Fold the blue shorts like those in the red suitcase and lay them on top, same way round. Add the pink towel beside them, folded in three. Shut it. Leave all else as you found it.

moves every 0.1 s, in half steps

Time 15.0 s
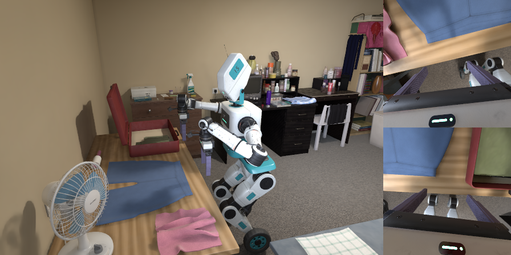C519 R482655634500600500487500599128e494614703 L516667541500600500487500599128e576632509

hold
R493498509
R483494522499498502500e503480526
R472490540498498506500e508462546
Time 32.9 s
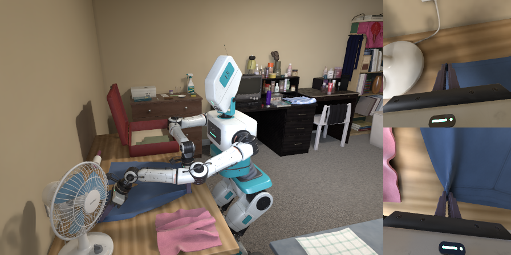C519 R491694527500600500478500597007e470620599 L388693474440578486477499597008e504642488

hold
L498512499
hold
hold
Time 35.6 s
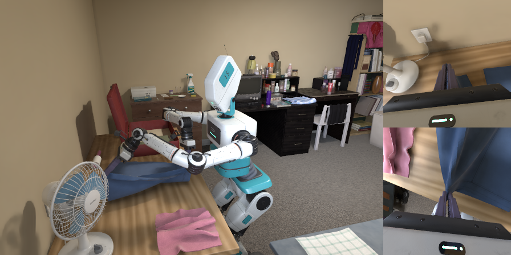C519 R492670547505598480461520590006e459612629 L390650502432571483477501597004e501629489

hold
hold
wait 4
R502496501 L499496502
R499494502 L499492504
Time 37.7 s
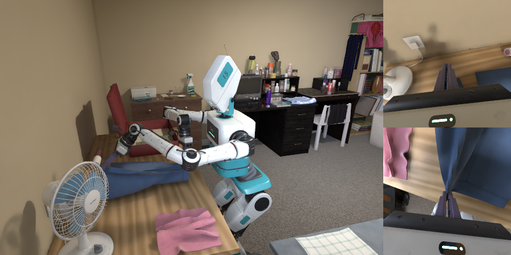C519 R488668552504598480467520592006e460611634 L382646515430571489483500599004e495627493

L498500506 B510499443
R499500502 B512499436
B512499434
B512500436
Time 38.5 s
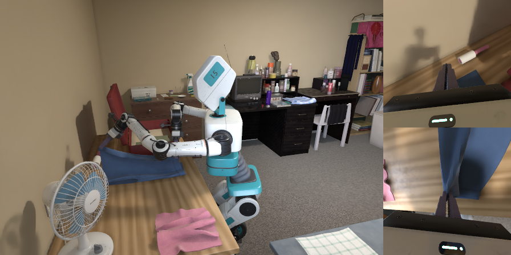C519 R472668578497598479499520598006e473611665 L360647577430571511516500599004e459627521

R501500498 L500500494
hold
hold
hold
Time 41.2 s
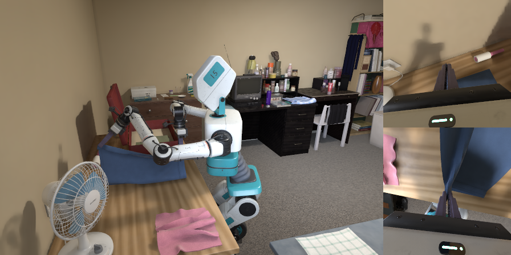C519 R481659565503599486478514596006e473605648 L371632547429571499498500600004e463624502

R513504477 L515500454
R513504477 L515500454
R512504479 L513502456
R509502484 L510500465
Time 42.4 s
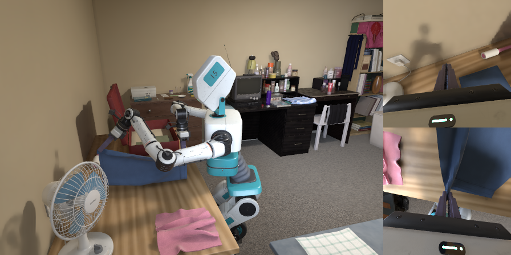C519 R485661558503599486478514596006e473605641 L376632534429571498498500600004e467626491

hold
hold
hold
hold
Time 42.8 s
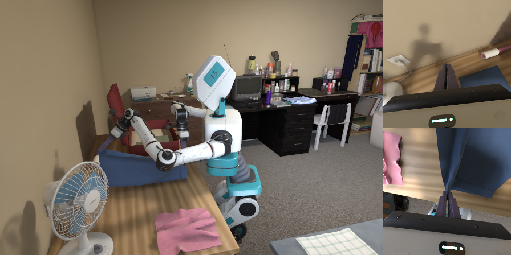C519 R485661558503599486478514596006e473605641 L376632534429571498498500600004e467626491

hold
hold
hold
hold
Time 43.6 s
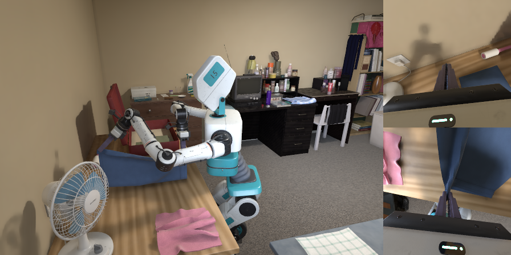C519 R485661558503599486478514596006e473605641 L376632534429571498498500600004e467626491

hold
hold
hold
hold
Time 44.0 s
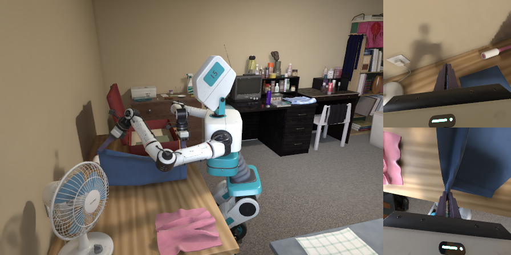C519 R485661558503599486478514596006e473605641 L376632534429571498498500600004e467626491

R499502502 L499504504
R500504506498500499500 L497508510
R499508510496500499500 L497512518500502500500
R499510512497500497500 L497516524500504500500
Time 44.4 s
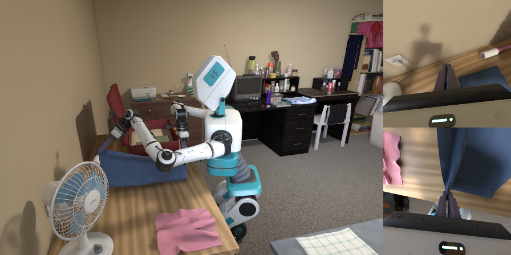C519 R485662559503599485478515596006e473606643 L375634536429571499499500600004e467627492

R498512514495498496500 L496522530500506500500
R497512518494498498500 L494524534500506500500
R496514520494500498500 L494526534499504502500
R497516518492500498500 L494528534501504502500
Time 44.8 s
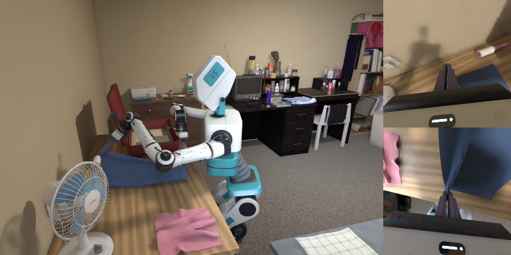C519 R484665563505598481477520595006e472610650 L374639543429571501502500600004e466629494

R499516518492500498500 L494528534502504501500
R499514518494500498500 L494526534500504500500
R497514518494500498500 L495528532500504500500
R497516518492500498500 L493530531500504500500
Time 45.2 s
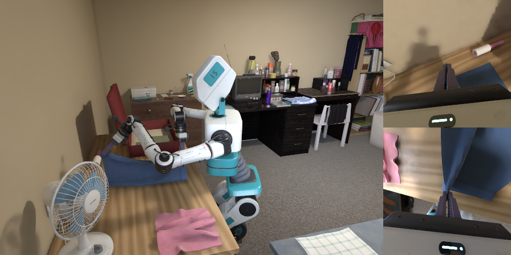C519 R484668567506597475478526594006e471614657 L373645551429571504506500600004e464632498

R497514518492500498500 L493530531499504502500
R497514518494500498500 L495530532e497508512
R497514518494500498500 L495528532501504502500
R497516518492500498500 L494528529
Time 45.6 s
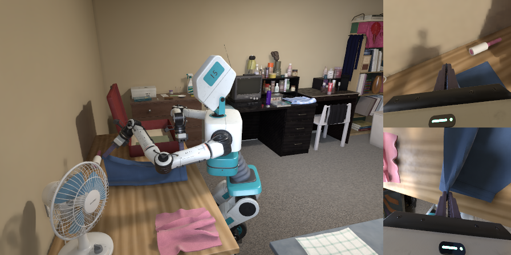C519 R483671571507595470478531593006e472618665 L372652557429570506508500600004e464635501

R497516518492500498500 L495530532500502500500
R497514518492500498500 L495530532500504500500
R497514518492498498500 L494530529
R497514518492500498500 L494530529500504500500
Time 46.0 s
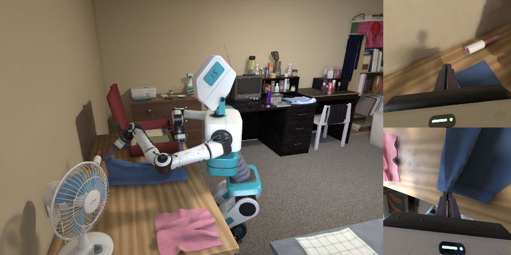C519 R482675575509593464479537590005e474624673 L370659564429570507510500599004e463638505

R499514518494500498500 L495530532
R497514518494500500500 L495530532499504502500
R497516518492500498500 L495528532
R496516520492500498500 L493528531498504501500
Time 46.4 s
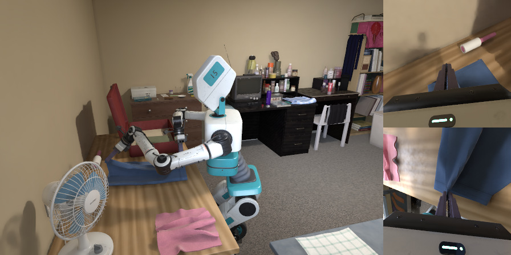C519 R481678579510591459479542588005e477629681 L369665571429570509513500599004e462641509

R497514518492500498500 L493530531498506501500
R497512518492500498500 L494528534498506501500
R497512518492500498500 L493528531498504501500
R496514520492500498500 L494528534497506503500
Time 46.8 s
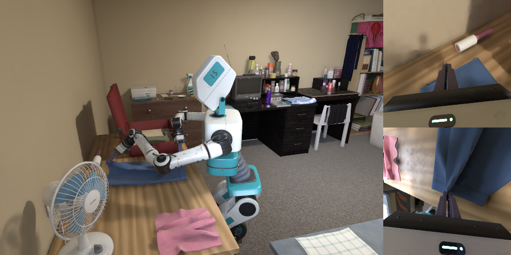C519 R480681583511588453480548585005e482633688 L367672579429569510517503599004e461643515

R497514518494500498500 L495528532495506503500
R497514518494500500500 L493528531496506501500
R496514520492500500500 L493528533498506501500
R494514519492500498500 L494526534497506503500
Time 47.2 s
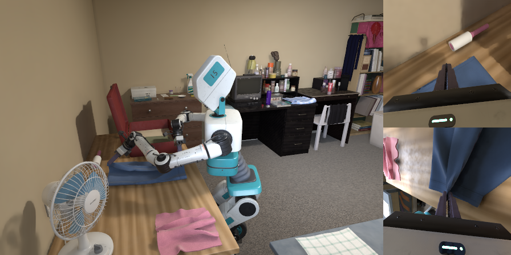C519 R480684587512585448480553583005e487637695 L366678586428569512521506598004e461645521

R497514518493500496500 L494526534495506503500
R497514518494500498500 L493528531496506501500e498498529
R496512520494500498500 L493528531496508501500
R496512520492500498500 L493524531495508503500
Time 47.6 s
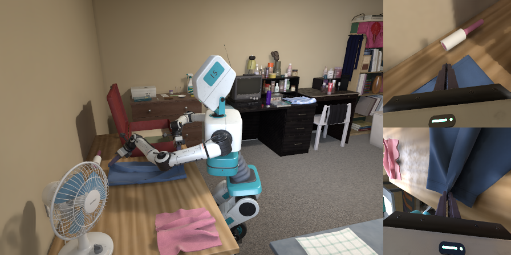C519 R479687591513582444481557580005e492640700 L364685593428569513526509596004e461646527

R498512516492498498500 L496524528
R499510512494498498500 L495520524498504501500
R499506510 L495514517498504501500
R500504508498500499500 L497510512
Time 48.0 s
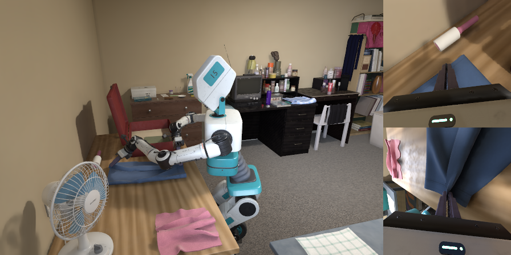C519 R478690594514579441482561577005e496643704 L363689598428568513529512595004e461647533

L500506508
R500502500 L499504502
hold
hold
R500498500500500500540 L498502499500500500540
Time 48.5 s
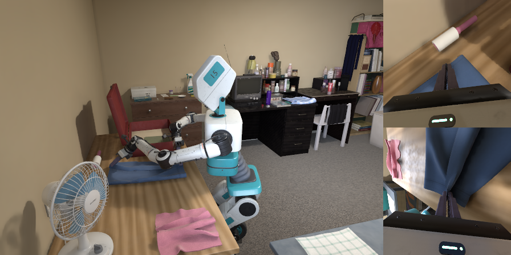C519 R478690595514579440482561577005e497643704 L363689599428568513529512595004e461647534

R500498500500500500540 L498502499500500500540
R500496500500500500540 L498498501500500500540
R500496500500500500540 L498498501500500500540
R499494502500500500540 L499494502500502500526
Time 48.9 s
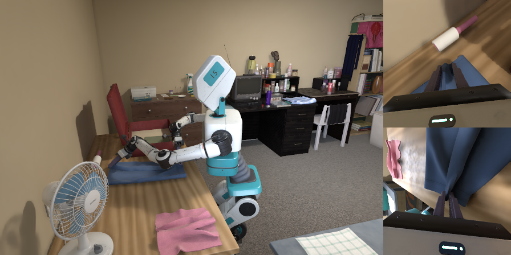C519 R478689595514579440482561577023e497643704 L363689599428568513529513595044e461647534

R499492504500500500527 L501492504
R498490506 L499492504
R499492504 L498492506
R499494504 L498492506
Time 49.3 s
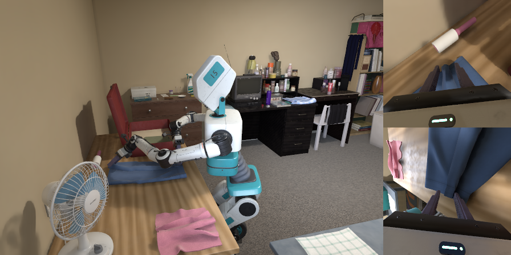C519 R478687596514579440482561577045e497642705 L363688600428568514530513595049e461646535

R499494504
L499498502
hold
hold
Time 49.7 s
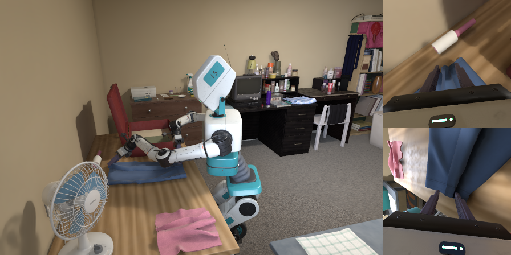C519 R478687596514579440482561577050e497641705 L363687601428568514530513595049e461645535

hold
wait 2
R501488502 L502490499
R499474504e497478503 L507478498
R490470499508500502500e479470488 L515466492501500498500
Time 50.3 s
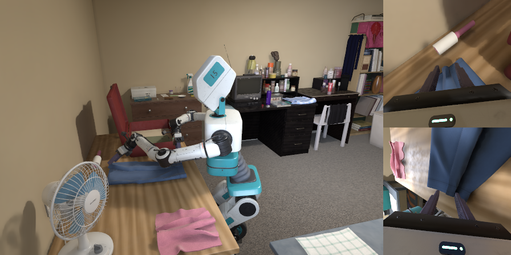C519 R477683597514580441482561577050e497639705 L364684600428568514530513594049e461645534

R484474491518500503500 L525466486501500496500
R478486483524500505500 L530478475502500494500
R475498478526500505500 L537494467501502490500
R475504478527500506500 L540504463501504488500
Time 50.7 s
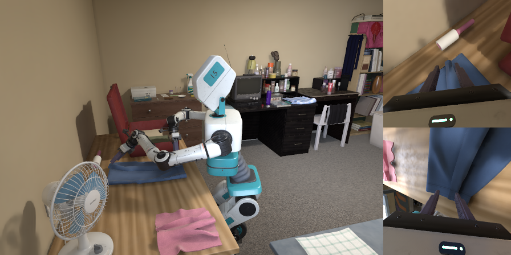C519 R472681593511589456480545587050e487632695 L371680594432572515532510594049e460644526

R475504478527500508500 L540508463502502486500
R475506478525500507500 L540508463502502486500e504502455
R475506478525500507500 L541506466501502488500e505498454
R475504478527500508500 L540508463499502487500
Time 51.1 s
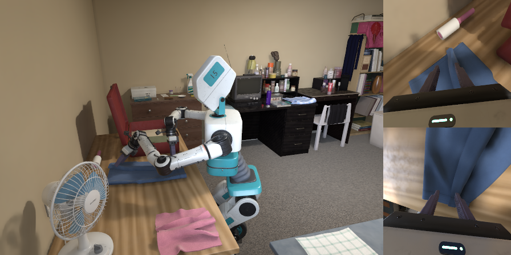C519 R467682588506597475477525594050e477625680 L381681587439578517534506594049e462645515

R475504478527500506500 L540508463499504487500
R475504478526500505500 L540506463501504488500
R476504481525500507500 L539506465501502488500
R482502484521502506500 L531506473501502490500
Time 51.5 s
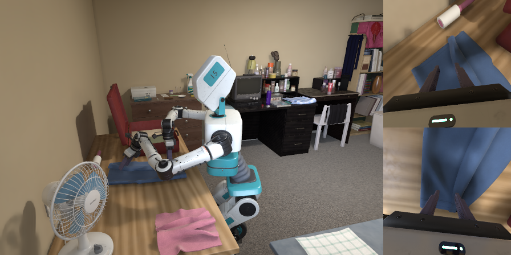C519 R461683583502600495477505597050e472619662 L389682579447582519536502593049e464646506

R487500488513502504500 L522504481500502492500
R493500494505500504500 L512502489
hold
hold
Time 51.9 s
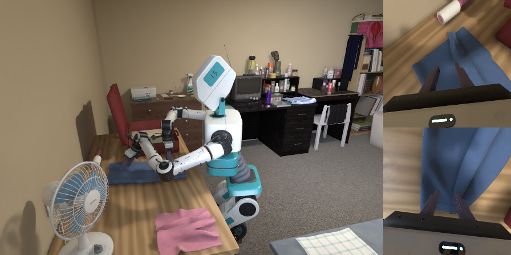C519 R460683582500600499478501597050e471617657 L391683577449584520537501593049e465647503

R498500499500500500500
hold
R500500500
R500500500500500500460 L500500500500500500460
R500504500500500500460 L500506500500500500460
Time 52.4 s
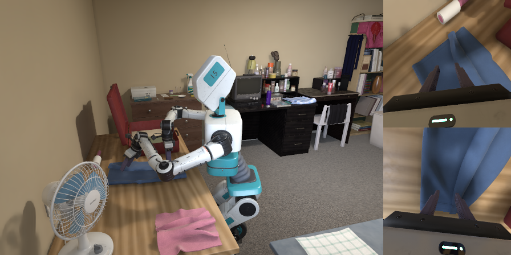C519 R460683582500600500478500597050e471617656 L391683577449584520537501593049e465647503

R500510500500500500460 L500512500500500500460
R500516500 L500518500500498500460
R501520498500498500467 L501520498
R501522498 L501522498502500499500
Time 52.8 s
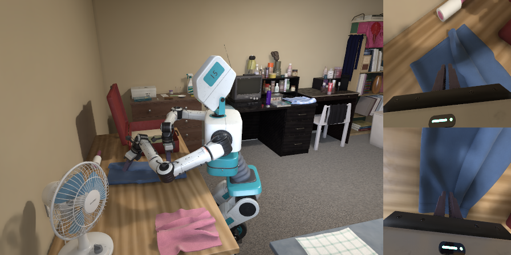C519 R460687582500600500477500597010e471619656 L391687577449584520536500593001e466648503

R501522498 L500522500
R500522500 L499520504
R500522500 L500518508
R499518504 L498510514
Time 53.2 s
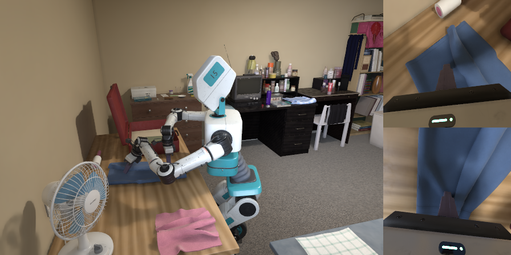C519 R460691582500600500477500597000e470622656 L391691578450584520537499593000e466651503

R499512512 L496504520
R497506518 L494500521
R494502519 L496500522
R494502521 L496500522
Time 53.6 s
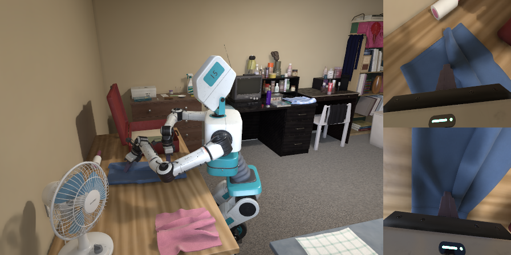C519 R459693585500600500477500597000e471622659 L390691583450584520537499593000e465651507

R496500522 L496498522
R496500522 L495498524
R494500521 L496500522
R496500522 L495500524
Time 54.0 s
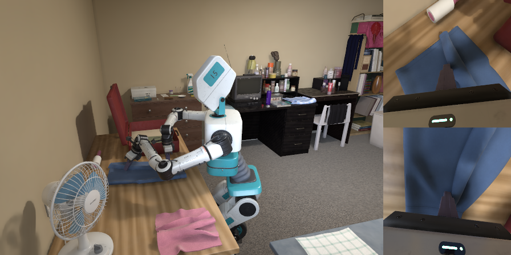C519 R458693590500600500477500597000e472623664 L389691588450584520537499593000e464650512

R496500522 L496500522
R496500522 L496500522
R494500521 L494500521
R494500519 L495500524
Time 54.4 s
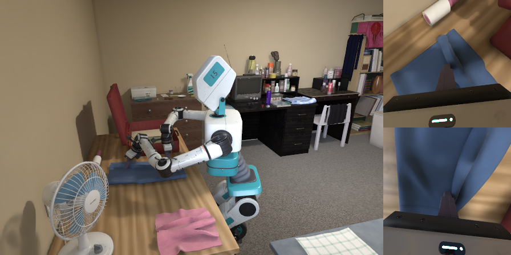C519 R457693595500600500477500597000e473623668 L388691593450584520537499593000e463650517

R496500520 L496500522
R496500522 L496500522
R496500522 L496500522
R495500517 L497500518
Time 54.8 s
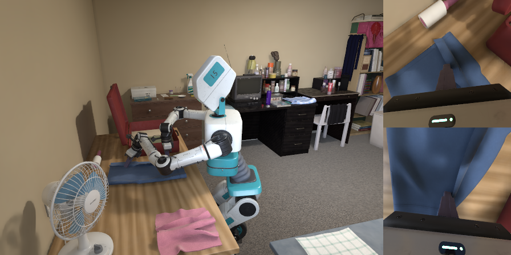C519 R456693600500600500477500597000e474623672 L387691597450584520537499593000e462649522

R497500512 L497500512
L498500506
hold
hold
hold
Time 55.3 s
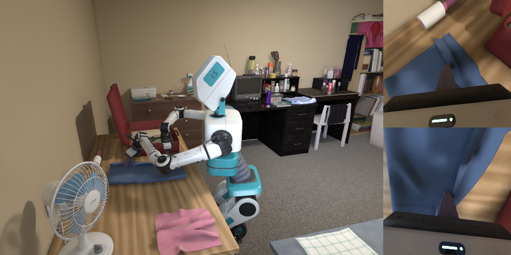C519 R456693601500600500477500597000e474623674 L387691599450584520537499593000e462649524

R500500506 L498500506
R499500510 L497500512
R498500516 L495500517499500502500e499492510
R496500520502500501500 L494500521
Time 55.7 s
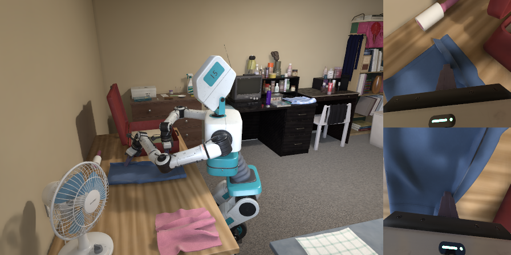C519 R455693603500600500477500597000e475623675 L386691601449584520537500593000e461648526

R498500522 L493500525501500502500
R498500522 L493500525
R498500522 L493500525501500502500
R498500522 L491498524
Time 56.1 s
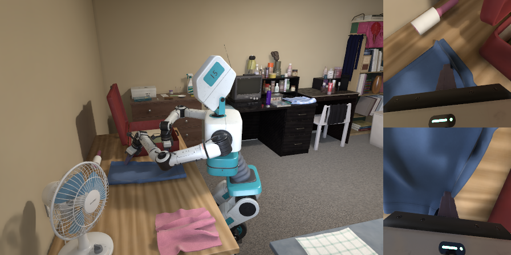C519 R455693608500600500477500597000e477622679 L384691607448583521537499593000e461647531

R498500522 L493500523501502502500
R496500522 L493500523
R496500522 L491500523499500502500
R498500522500502500500 L493498525501500504500
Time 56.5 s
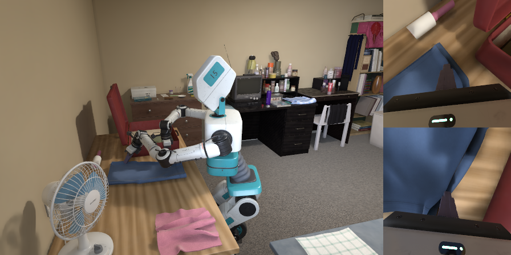C519 R454693613500600500477500597000e479623683 L382691612447582521537500593000e461646536

R498494520 L493498525
R498488516 L493498523
R499482510 L496488515
R500480506 L500480508499500502500
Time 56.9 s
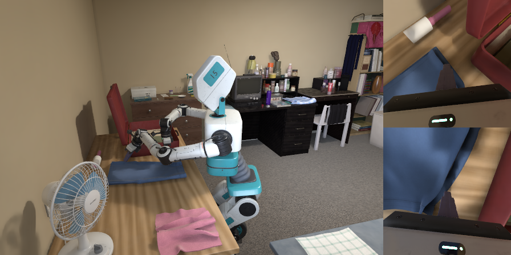C519 R454690616500600500477500597000e480622686 L381689616446581522537500593000e462645541

R501478504e502484501 L501476502
R501478504e503482503 L502476501
R500478506 L502474499
R498480506 L502476499
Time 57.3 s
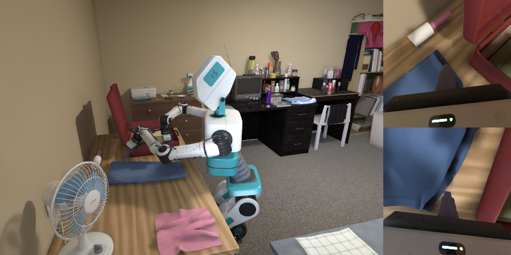C519 R454685618500600500478500597000e481618687 L382684617445581522537500593000e461643541

R499484502 L502482499
R499488502 L502488499
L500492500
R500498500
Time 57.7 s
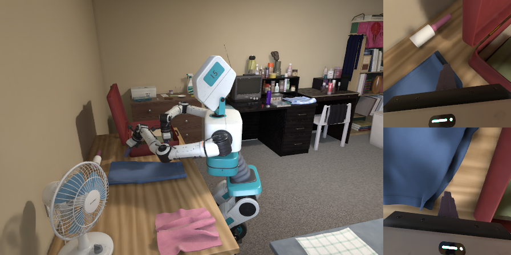C519 R454683618500600500478500597000e481617688 L382681616445581522537500593000e461641541

hold
hold
R504498495501506498500 L508498486501502498500
R509496490499516498500 L519494470499504496500
R515492484498524499500 L526488451496508493500
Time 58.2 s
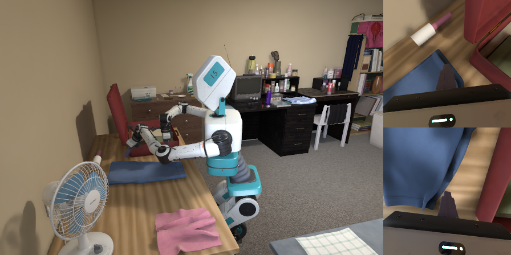C519 R455682617501600500483500599000e481617687 L384681613447582522539500592000e460642537

R520490481498530499500 L534486441495510490500e493492438
R521488479499534498500 L538486434493510490500e496492434
R521488479497534497500 L538486432493510488500
R523488479496532499500 L538486434495512488500
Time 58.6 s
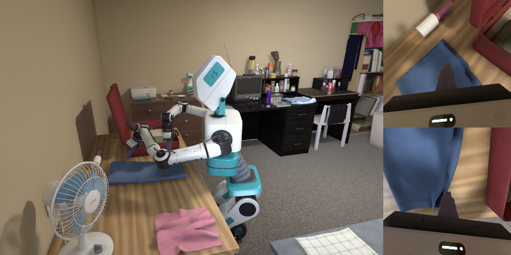C519 R459680612502600498508502600000e480615685 L392677599455586522546501589000e460641523

R521490477496532499500 L538484434495512488500
R519490476497534497500 L538484432493510488500
R521492479499534498500 L538486434493510488500
R520494481499534498500 L540486434493512490500
